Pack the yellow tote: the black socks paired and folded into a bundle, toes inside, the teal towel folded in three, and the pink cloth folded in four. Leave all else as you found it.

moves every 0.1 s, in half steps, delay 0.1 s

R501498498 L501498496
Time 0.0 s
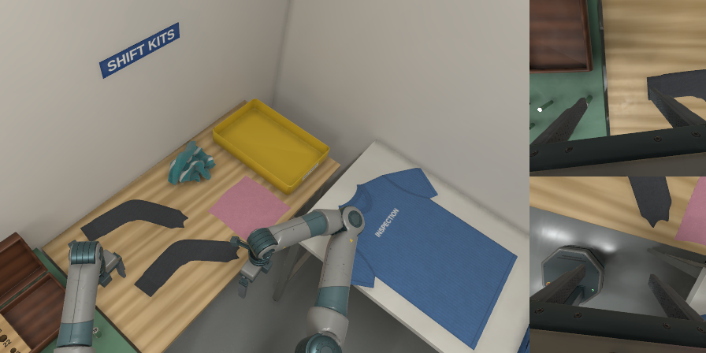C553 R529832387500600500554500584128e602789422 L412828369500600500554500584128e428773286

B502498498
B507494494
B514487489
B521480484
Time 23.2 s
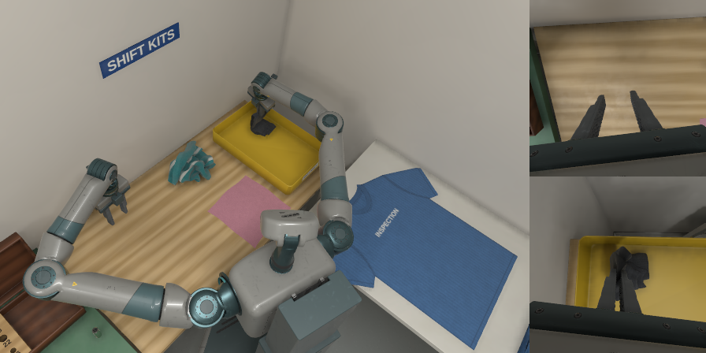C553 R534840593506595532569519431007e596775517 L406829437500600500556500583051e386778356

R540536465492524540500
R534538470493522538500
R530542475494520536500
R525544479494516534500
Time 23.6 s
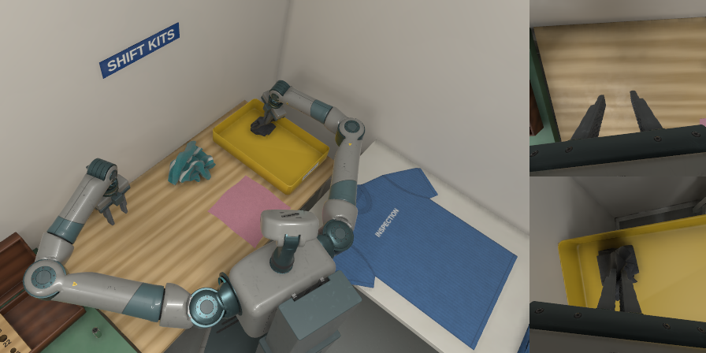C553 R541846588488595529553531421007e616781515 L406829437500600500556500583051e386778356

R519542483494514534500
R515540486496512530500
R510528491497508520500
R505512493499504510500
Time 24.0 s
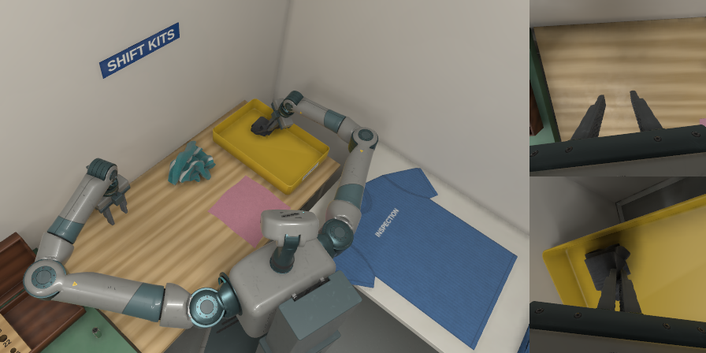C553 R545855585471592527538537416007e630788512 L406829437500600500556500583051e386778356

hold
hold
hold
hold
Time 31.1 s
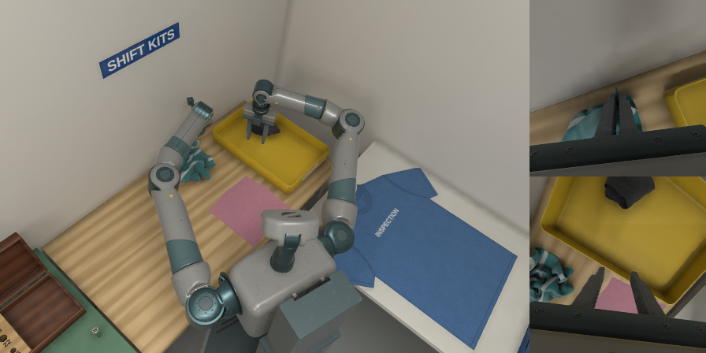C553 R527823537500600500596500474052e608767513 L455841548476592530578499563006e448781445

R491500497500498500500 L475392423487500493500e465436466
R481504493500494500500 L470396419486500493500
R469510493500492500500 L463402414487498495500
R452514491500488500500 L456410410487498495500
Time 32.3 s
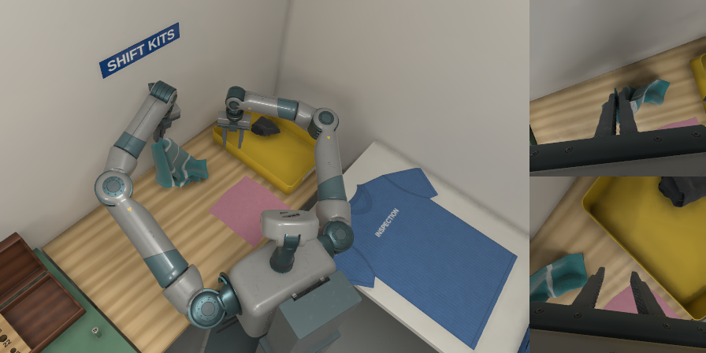C553 R500833534500600500600500496052e583770515 L432795502483598514577505563007e419755415

R416512468509480503500 L476528400503500486500e424512405
R419510467509482503500 L482542402504500484500e424536409
R418510468509482503500 L484546403504502484500e429544409
R418512468509482503500 L485548405504502484500
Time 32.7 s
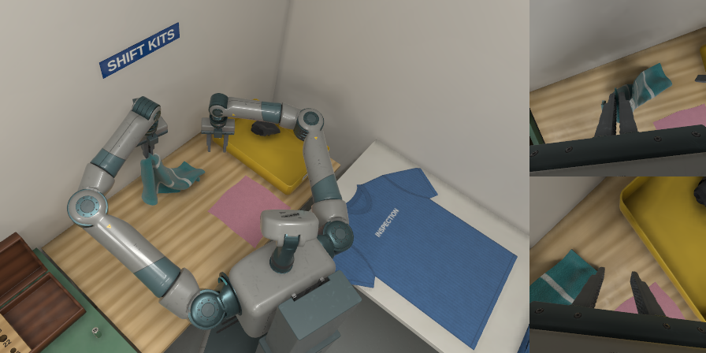C553 R483836528498600505600501510052e567771513 L426799482490598515578498563007e402757392

R419510467509482503500 L486546404505502485500
R420510467509482503500 L485546405505502485500
R435508473508484503500 L490536422504500489500
R463504485 L495520454501500492500
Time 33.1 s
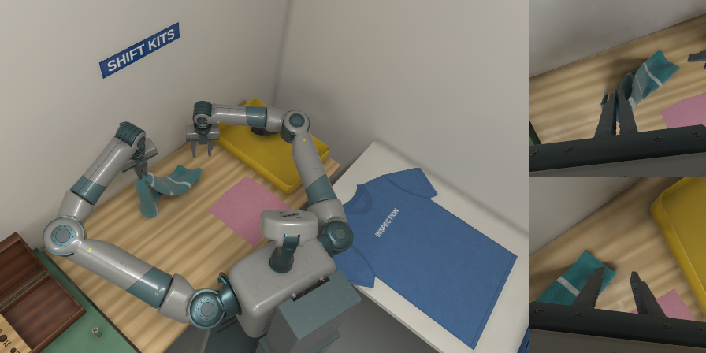C553 R470838523496599510598502520052e557772510 L423807467498598519578490562007e394764378

hold
hold
hold
hold
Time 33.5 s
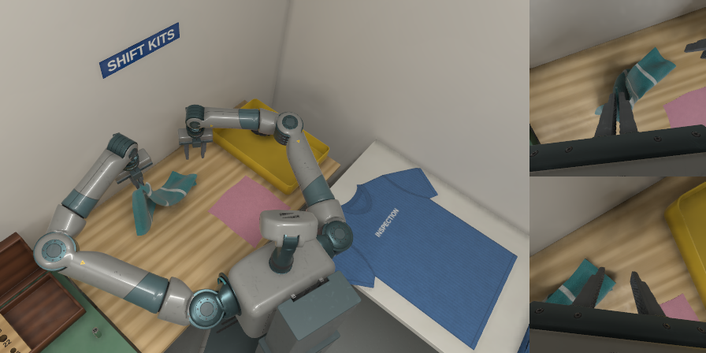C553 R465838521495599511597502524052e553772508 L423810461502598519577486562007e391767372

R501498496 L501498498
hold
R505498498 L504498501
hold
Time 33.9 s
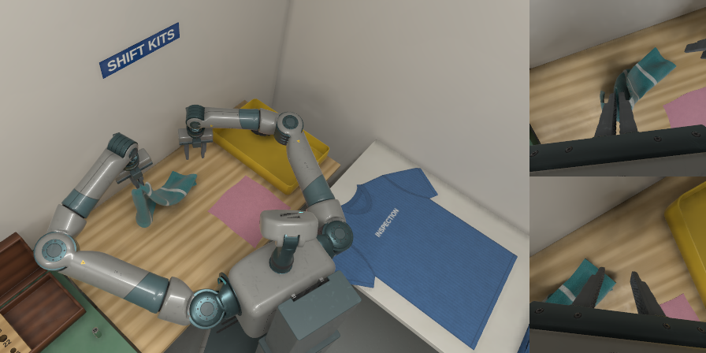C553 R464838521495599511597502524052e553772508 L422810461502598519577487562007e391767372

hold
hold
hold
hold
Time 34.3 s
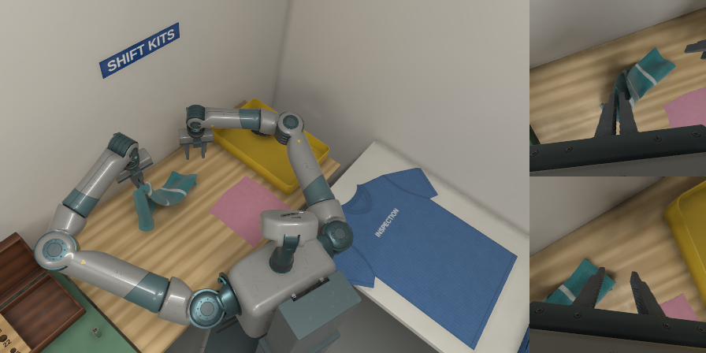C553 R465838521495599511597502524052e554772509 L423810461502598519577487562007e391767372

hold
hold
hold
hold
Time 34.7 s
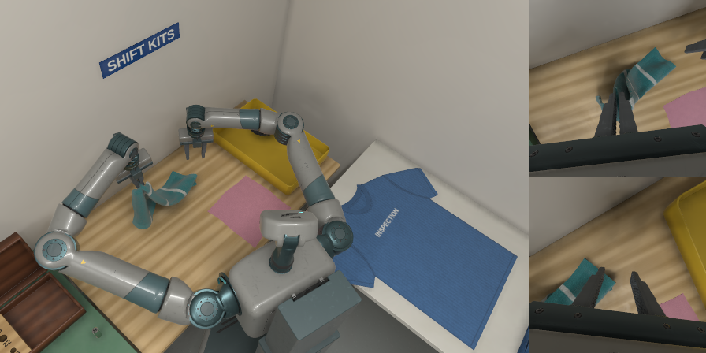C553 R465838521495599511597502524052e554772508 L423810461502598519577487562007e391767372

hold
hold
hold
hold
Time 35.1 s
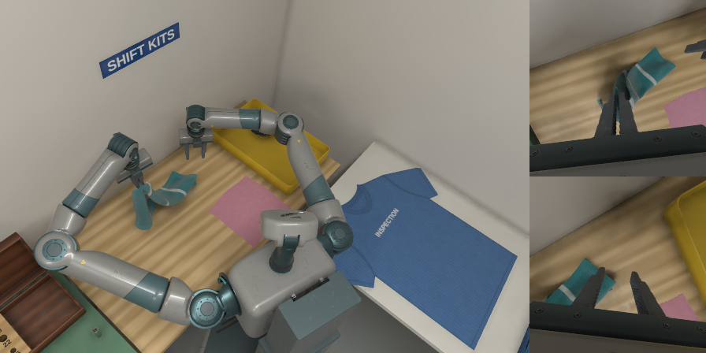C553 R465838521495599511597502524052e554772508 L423810461502598519577487562007e391767372

hold
hold
hold
hold
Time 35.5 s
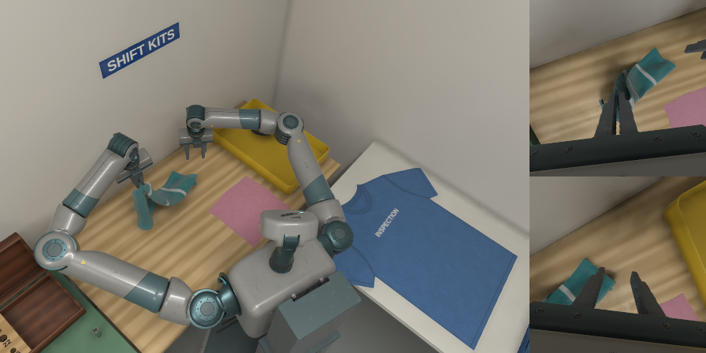C553 R465838521495599511597502524052e554772508 L423810461502598519577487562007e391767372

hold
hold
hold
hold
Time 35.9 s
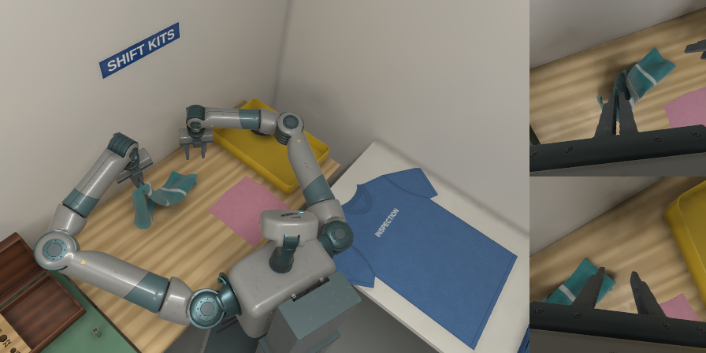C553 R465838521495599511597502524052e554772508 L423810461502598519577487562007e391767372

hold
hold
hold
hold
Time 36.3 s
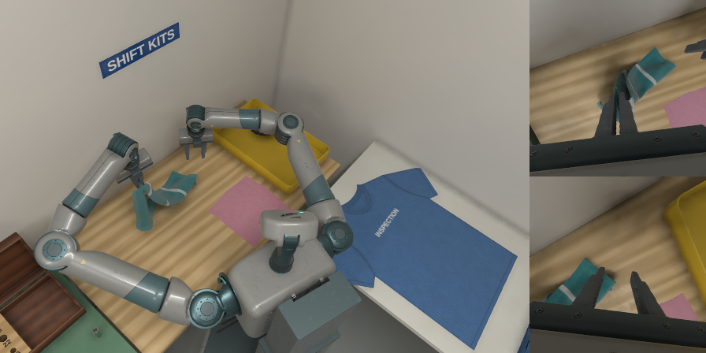C553 R465838521495599511597502524052e554772508 L423810461502598519577487562007e391767372

hold
hold
hold
hold
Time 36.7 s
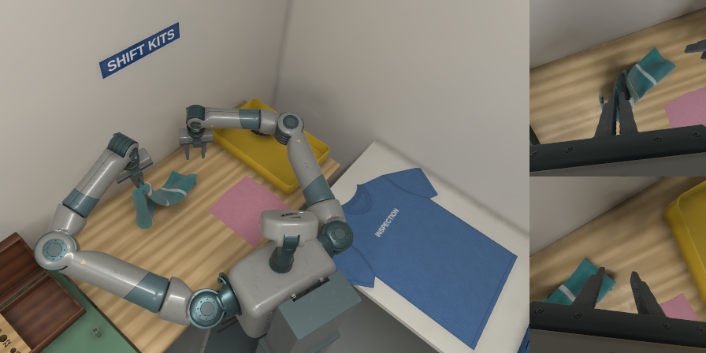C553 R465838521495599511597502524052e554772508 L423810461502598519577487562007e391767372

hold
hold
hold
hold
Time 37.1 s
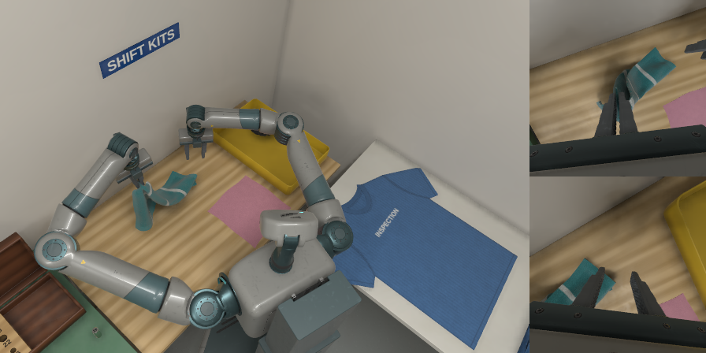C553 R465838521495599511597502524052e554772508 L423810461502598519577487562007e391767372

hold
hold
hold
hold
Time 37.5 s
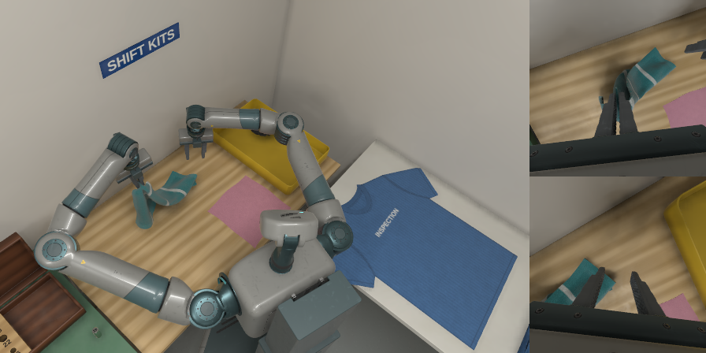C553 R465838521495599511597502524052e554772508 L423810461502598519577487562007e391767372

hold
hold
hold
R471522481496490499500
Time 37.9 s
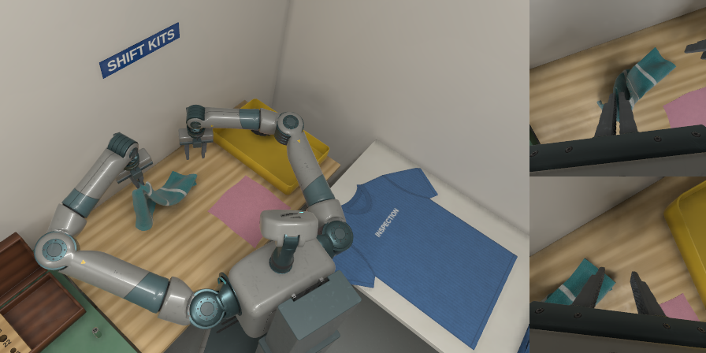C553 R465838521495599511597502524052e554772508 L423810461502598519577487562007e391767372

R439544463491480495500
R414562448488474492500
R413564447488474492500
R427572455489478494500
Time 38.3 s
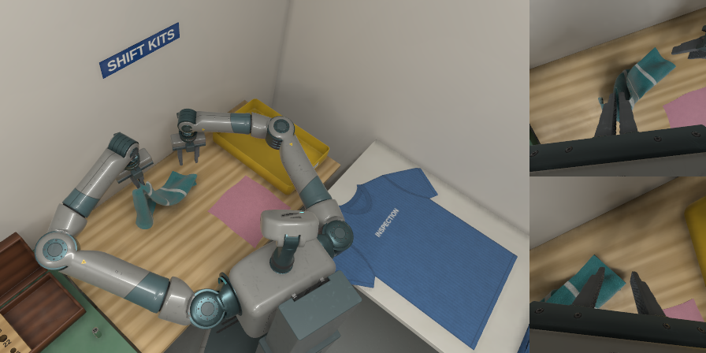C553 R456845516497600506594500533052e543777505 L423810461502598519577487562007e391767372

R448578467492482497500
R473574482
R490562492497494501500
R501538498
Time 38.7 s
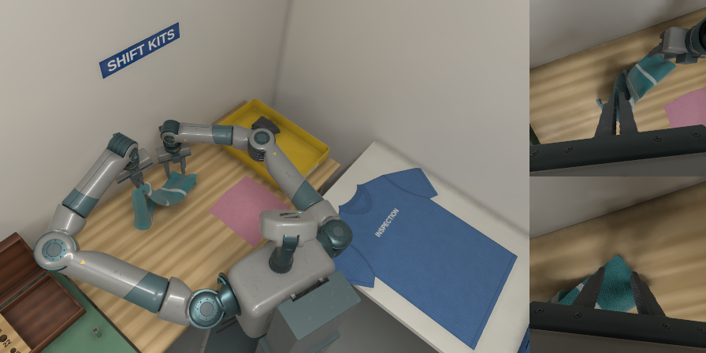C553 R445859509501600501590499544052e530787498 L423810461502598519577487562007e391767372

R503516499500498500460
R503504499502498501490
R502504501500496500490
R502504501500496500493
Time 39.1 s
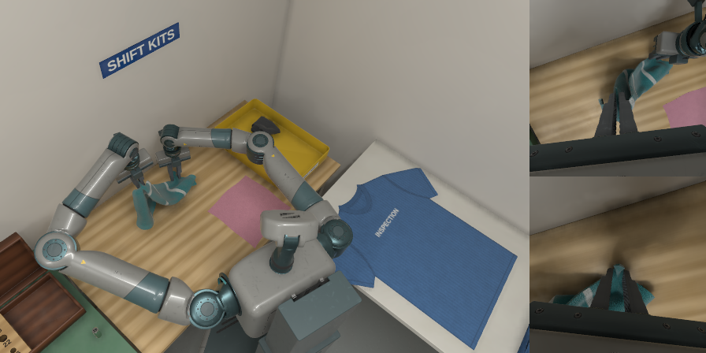C553 R444863509500600500589500545015e529790498 L423810461502598519577487562007e391767372

R504504501500496500490
R504504499500498500495
R504504499500498500493
R504504499500496500495
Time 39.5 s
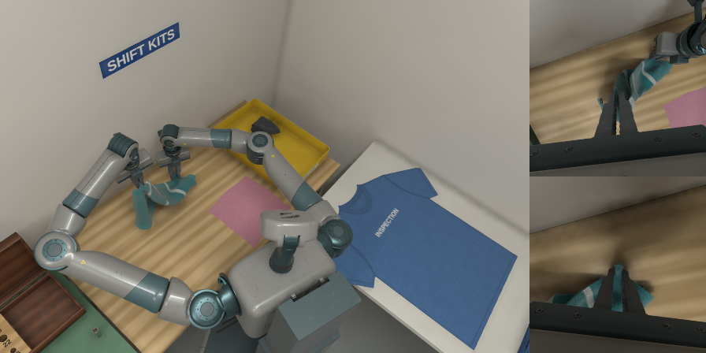C553 R444863509500600500588500548004e529790498 L423810461502598519577487562007e391767372

hold
R503504499500496500500
hold
hold
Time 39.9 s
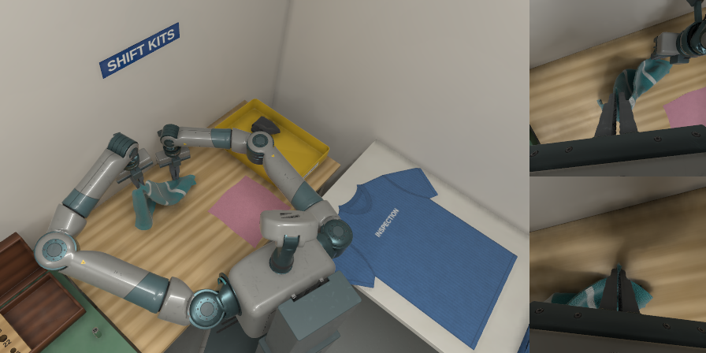C553 R444863509500600500587500549003e529790498 L423810461502598519577487562007e391767372

hold
L502498501
hold
hold
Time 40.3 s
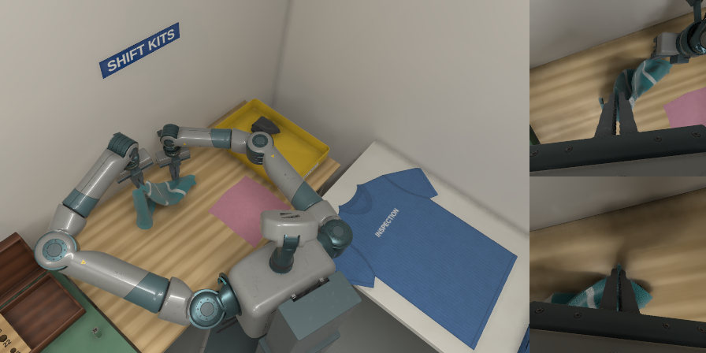C553 R444863509500600500587500550003e529790498 L423810461502598519577487562007e391767372

hold
hold
hold
hold
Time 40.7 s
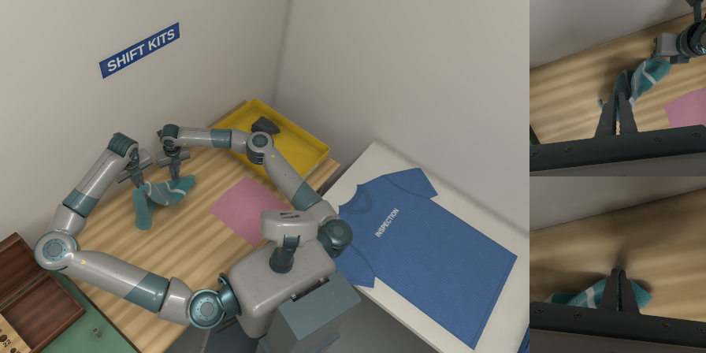C553 R444863509500600500587500550003e529790498 L423810461502598519577487562007e391767373

hold
hold
hold
hold
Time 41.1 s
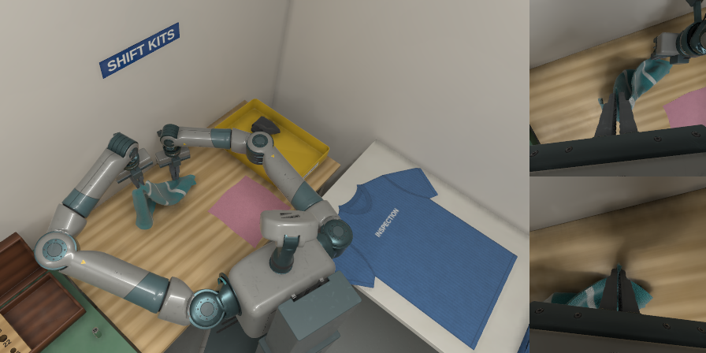C553 R444863509500600500587500550003e529790498 L423810461502598519577487562007e391767373

hold
hold
R516466491502514501500 L486484486500500500490
R528428482502530501500 L471470475
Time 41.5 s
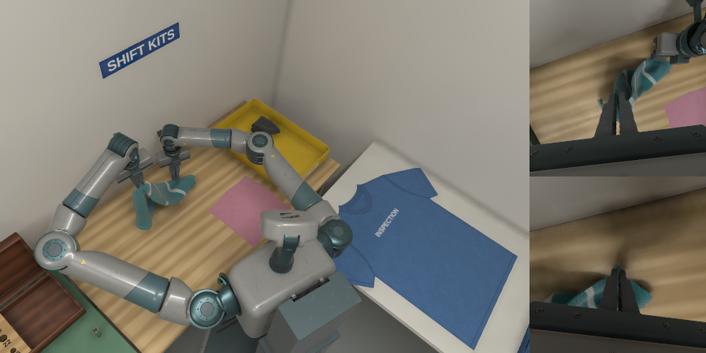C553 R444863509500600500587500549003e529789498 L422810461502598519577487562006e391767372

R537398475499542502500 L462458465
R537392467497544501500e533430510 L462458463
R532402458496544501500 L463464466
R525412449494544500500 L468470471
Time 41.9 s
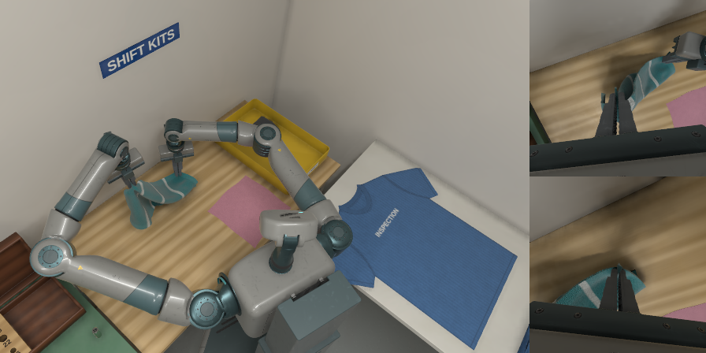C553 R450846504499600500596501527003e537777501 L415804455502598519577486562005e390766365

R521422442491544501500 L471474475e498494476
R519426437490544503500 L472476477
R519428435490544503500 L474478478
R517430434490544503500 L475478476
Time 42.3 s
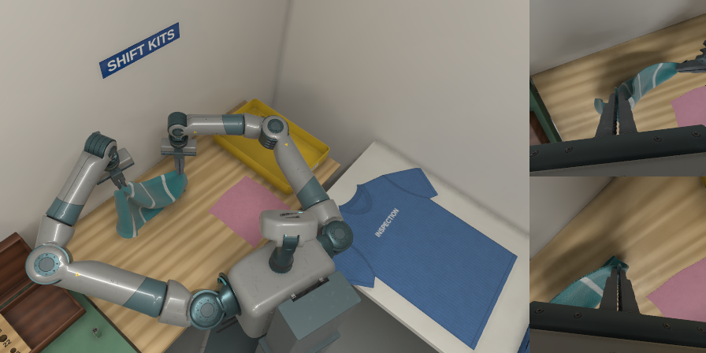C553 R453832494497600496600503500003e541768501 L409799451502598519577486562005e390765361

R517430434489544500500 L475478476
R517430434489544500500 L474478478
R518430432489544500500 L476478479
R518432432489542500500 L476480479
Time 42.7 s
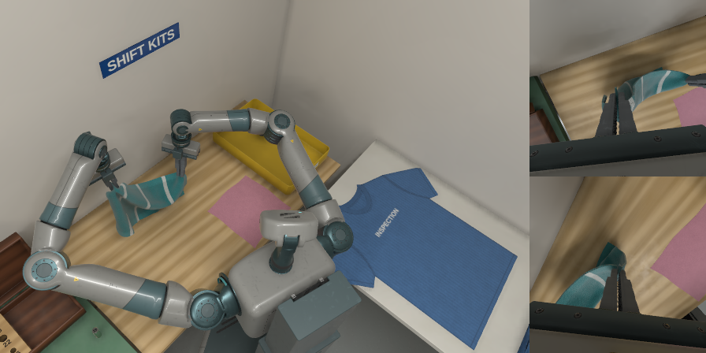C553 R456820482495600492596503473003e544760500 L404796447502598519577487562005e389765358

R516432431489542500500 L476478479
R514434431487542500500e511454483 L474480478
R513438428487544500500 L474480478
R511442423487544500500 L475482480499500502500
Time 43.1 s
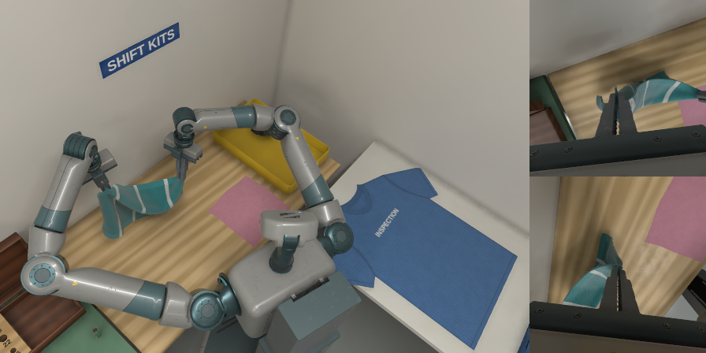C553 R458809471492599488587501451003e546754498 L400793443502598519577487562005e389765355

R506446417485542499500 L475484480
R503452414486542497500 L476488483499500504500
R497460408484542496500 L476490485
R493466402484542496500 L474492489499500504500
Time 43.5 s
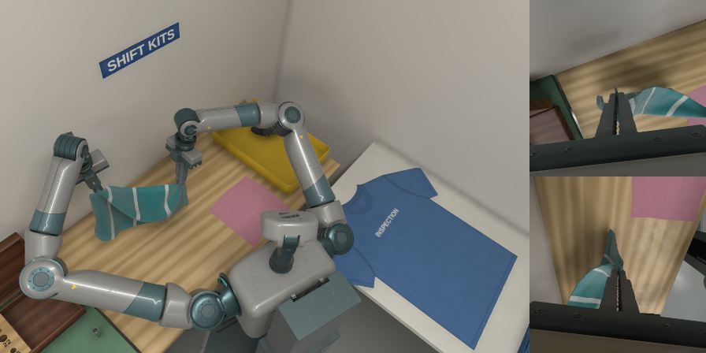C553 R459800457489598482571495430003e547746494 L395790440501598519577488562005e389765353

R487474393482542498500 L476494489499500504500e501496496
R485480388482542498500 L477498492498500506500e501494496
R480486384482540498500 L477500494498500506500e501494496
R479488382482540498500 L477500494498500506500e502494494
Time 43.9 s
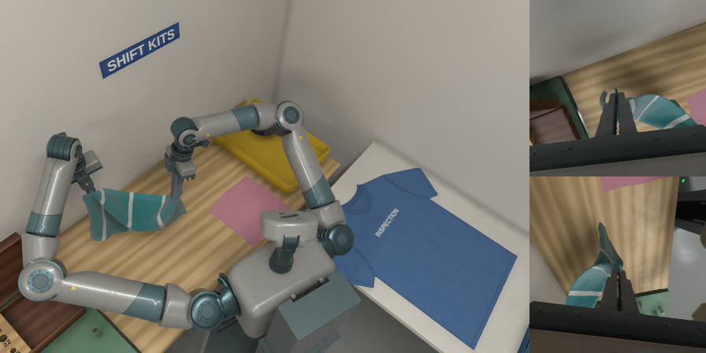C553 R456795436485596475548485413003e543738486 L389790438498598517578491562005e389764352

R477490379480540497500 L475500493498500506500e503490497
R477492379479540494500 L475500493498500506500e504490495
R477490381479540494500 L477500494497500508500
R477490381479538494500e466474445 L477502494
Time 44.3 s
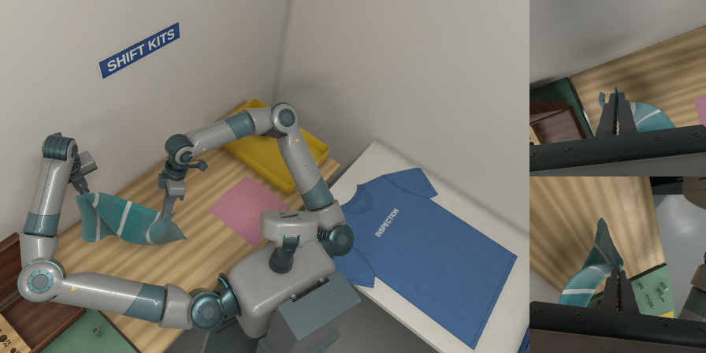C553 R452794417481593470528475407003e539734480 L385790437496599516578493562005e390762351

R477490381479538494500e468472442 L476502496497500508500
R477490379477538492500e467474439 L477502494
R477490379476538491500e465478437 L477502494497500508500
R479490386477536492500 L479502494497500508500
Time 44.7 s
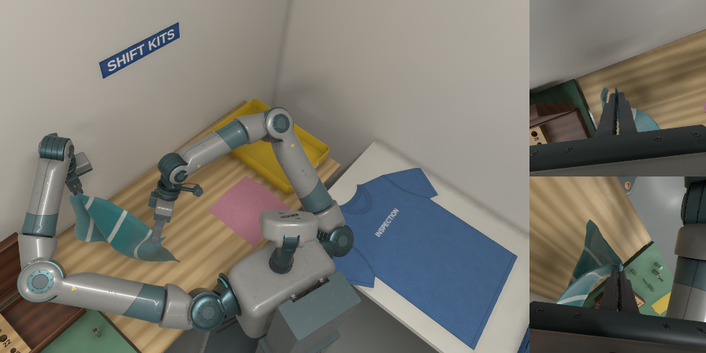C553 R447792393477590462501461408003e532727466 L379791436492599515578497562005e390762350

R485494422485524495500 L484500496
R495496462
hold
hold
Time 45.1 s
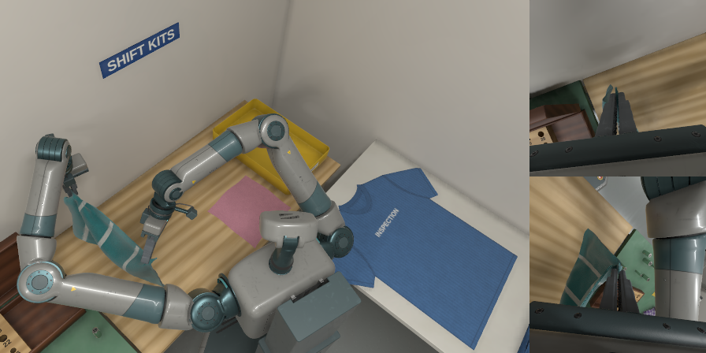C553 R444791380475587458487454412003e530725460 L376791435489598514578500562005e390762350

L504496499
hold
hold
R504498499 L505496498
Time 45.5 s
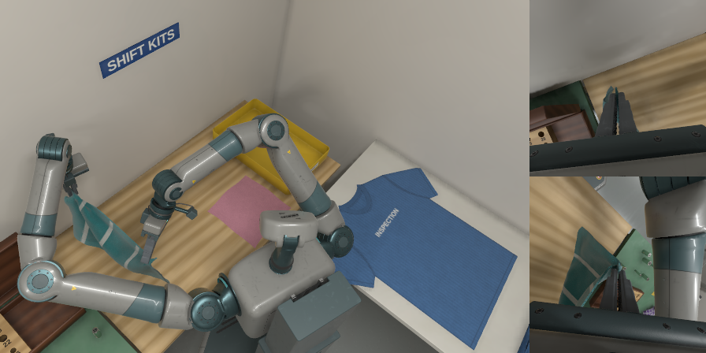C553 R444791380474587458487454412003e529725460 L376791436489598514578500562005e390762350

R506498502498502499500
hold
L504496499
hold
